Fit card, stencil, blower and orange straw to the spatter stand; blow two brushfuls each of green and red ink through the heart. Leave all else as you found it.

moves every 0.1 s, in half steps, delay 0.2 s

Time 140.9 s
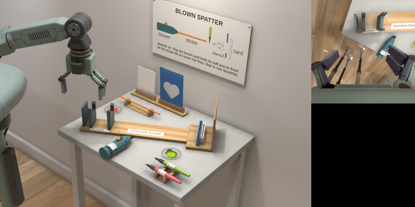C530 R442695600500600501597500478120e359665615

hold
B500498500
B499494500
B499488500
B498481500
B498474500
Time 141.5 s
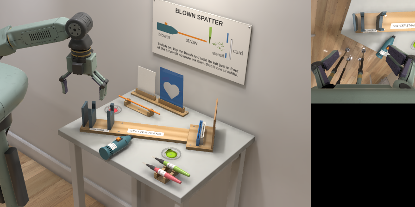C530 R444695599500600501597500478120e360665614

B498469500
B497466500
B497463500
B496460501
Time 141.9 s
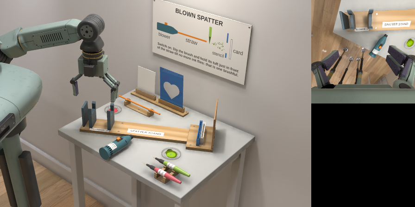C530 R454695595500600501597500478120e369665611

B496457501
B496457500
B497457500
B497459500
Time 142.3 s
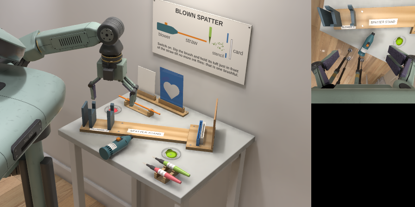C530 R470695589500600501598500478120e384665605

B497461500
B497465500
B497469500
B498475500
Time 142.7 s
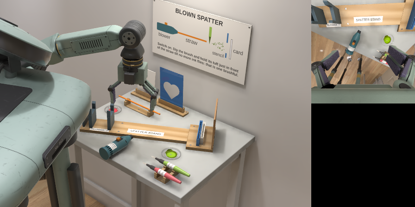C530 R486695583500600501597500478120e400665599

B498480500
B499486500
B499492500
hold
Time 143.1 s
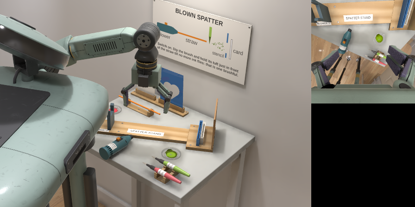C530 R496695580500600501598500478120e411664595

hold
hold
hold
hold
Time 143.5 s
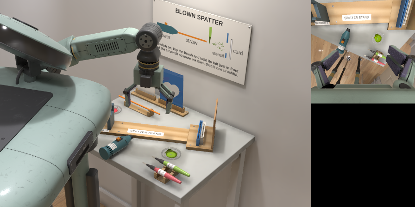C530 R497695579500600501598500478120e413664594

R495498527504494501460
R491496559507486502460
R487494590511478503460
R487494610517472506460
R489494621520468506460
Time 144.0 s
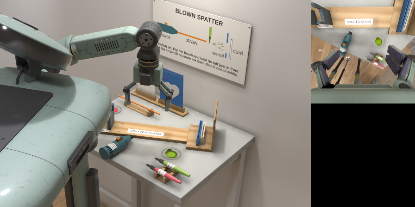C530 R496695585500600504598501482115e412664593

R491496623523464506460e510486496
R491498626525460506460e520486498
R495498627528458506460e530482496
R496496626528458506460e540482498
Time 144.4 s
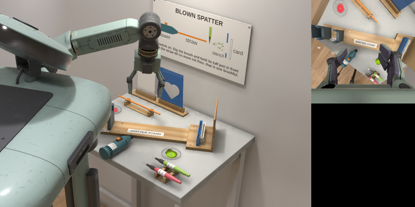C530 R493694609493599515600506505081e412661592

R499496626530456508468e552488502
R499498626530454508500
R502500626530454508500
R502500626532452508500
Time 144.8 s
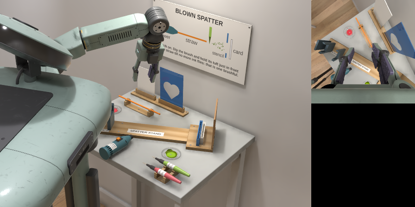C530 R492693635481594529593507537044e420658592

R505500617532454508500
R504502596527462508500
R503506572520472506500
R499520545514484503500
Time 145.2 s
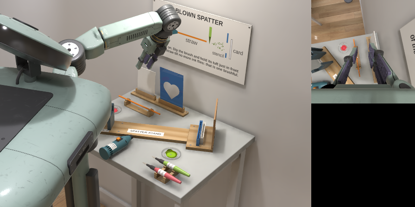C530 R493694661464586537575502567030e438660594

R497530523
R498526507
hold
hold
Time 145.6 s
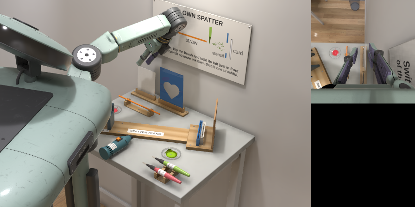C530 R492696671457581539565498576030e447664595

R500498500
hold
hold
R497520506
R494538508
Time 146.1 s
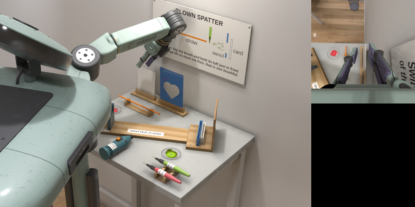C530 R492698672457581540565497576030e446665595

R493546510
R494540508
R497526503
hold
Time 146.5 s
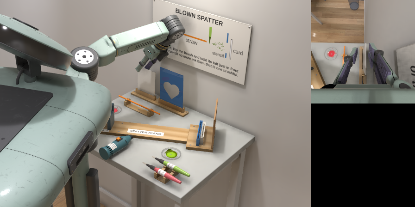C530 R491704673457581540565497576030e444667597

hold
R500498500500500500470
hold
hold
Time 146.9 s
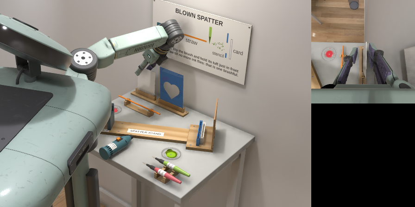C530 R491708674457581540565497576030e444668597

hold
hold
hold
hold
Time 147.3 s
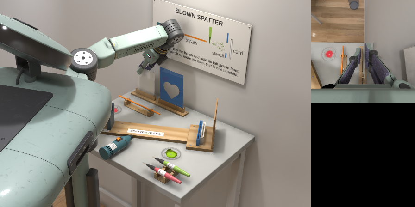C530 R491708674457581540565497576006e444668597

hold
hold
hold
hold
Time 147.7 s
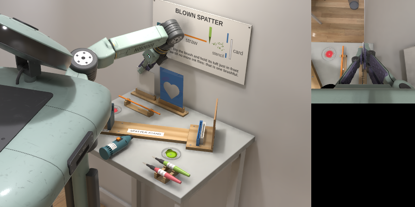C530 R491708674457581540565497576001e444668597

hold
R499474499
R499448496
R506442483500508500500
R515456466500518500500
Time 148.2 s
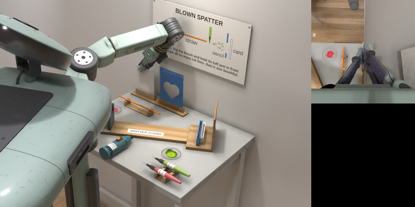C530 R491704674457581540565497576002e444668597

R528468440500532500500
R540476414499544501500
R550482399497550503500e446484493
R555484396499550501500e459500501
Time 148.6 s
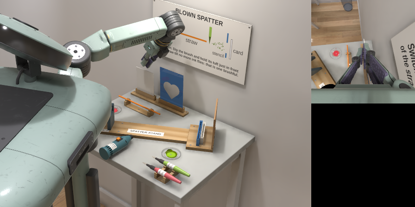C530 R495696664464581547577497564000e439661594

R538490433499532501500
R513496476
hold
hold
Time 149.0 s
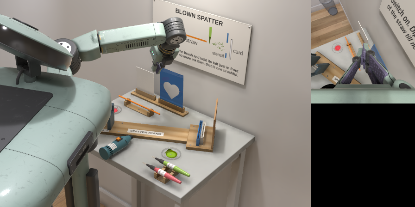C530 R503692647478580555592498540000e430659593

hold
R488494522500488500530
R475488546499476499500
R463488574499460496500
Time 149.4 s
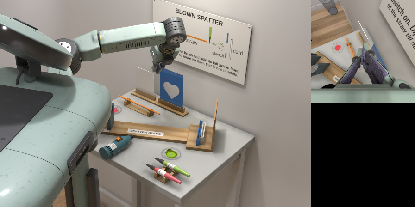C530 R503693648477581554591498541000e431659593

R460496591497452494500
R466512586499452496500
R476528570499460499500
R487538544500476500500
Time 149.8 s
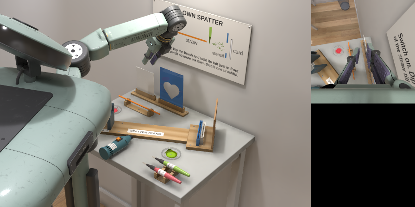C530 R497691661467582546578497562019e438660594

R491540522
R496526507
R499510501
R501502499501500499500
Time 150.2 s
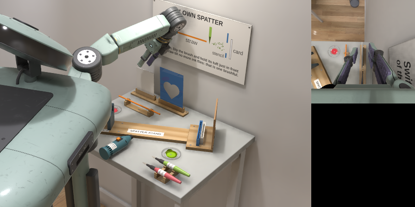C530 R493698672459583538565497576030e448667596

hold
R500500500
R500502503
R499514504
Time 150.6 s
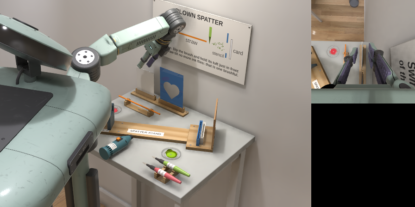C530 R493699672459583538565497576030e446667596

R497526506
R494534506
R496534504
R496532504
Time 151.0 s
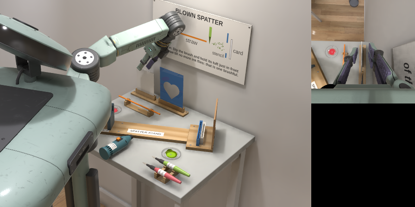C530 R493702673459583538565497576030e446668597

R496528504
R497516503
hold
R500500500
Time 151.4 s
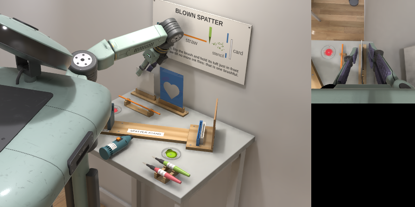C530 R492708673459583538565497576030e443671598

R500500500500500500470
hold
hold
hold
hold
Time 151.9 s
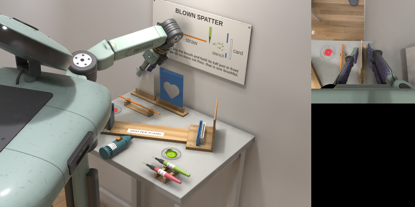C530 R492709673459583538565497576023e443671598

hold
hold
hold
hold
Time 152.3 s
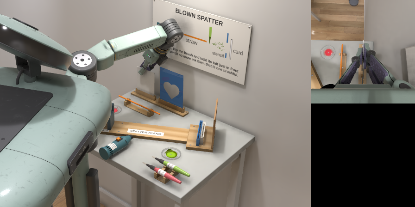C530 R492709673459583538565497576001e443671598

hold
hold
hold
R500472500
R501446496
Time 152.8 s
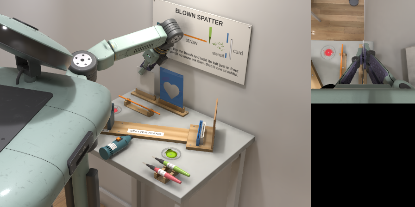C530 R492709673459583538565497576000e443671598

R506438480500506500500
R512450461501512501500
R522468434501520501500
R534482409499528501500
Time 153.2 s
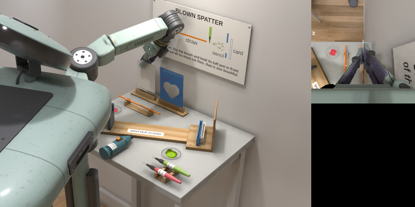C530 R492700672460583539566497575000e444667597

R546488395499534501500
R551492392499536501500
R558494393497538500500
R563496395496540501500
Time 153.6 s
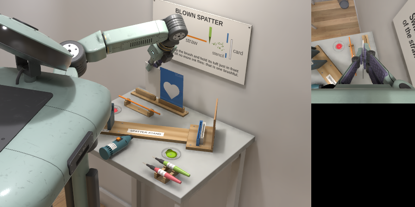C530 R499695655467582547579497561000e435661594

R570496399497540503500e513494496
R577498401499542501500e525498498
R582500407499542501500e534500498
R589502408499544501500
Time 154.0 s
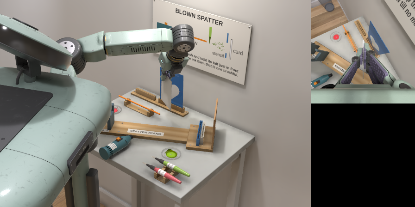C530 R514694630483582555595498533000e434657592

R593504412499544501500
R595506420497544500500
R586506436497538500500e556528507
R574508450499532501500e555538511
